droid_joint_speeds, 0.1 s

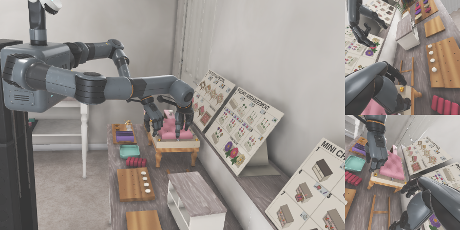R joints 80 39 -73 75 107 -54 -31, 652 12 277, -1 0 -100, 23 97 0, 76, tips 17 1 124, 28 93 125, 6 93 125, -13 40 66. L joints 67 80 -92 128 47 -41 42, 509 171 195, -2 15 -99, -78 62 11, 18, tips 17 -23 123, 26 -70 125, 6 -44 74, -13 -40 67. Torso joints 743. Base. Camera 677 -1238 759, -5 95 -32, 99 8 8

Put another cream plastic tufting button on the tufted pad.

[0.00, 0.01, 0.00, 0.01, 0.00, 0.00, 0.00, 0.21, 0.000, 0.000, 0.000, 0.000, 0.000, 0.000, 0.000, 0.000, 0.000, 0.000, 0.000, 0.000, -0.41, -0.63, 0.04, -0.31, -0.83, -0.03, 0.49, 0.82, 0.000, 0.000, 0.000, 0.000, 0.000, 0.000, 0.000, 0.000, 0.000, 0.000, 0.000, 0.000, -0.001, 0.000, 0.000, 0.00]
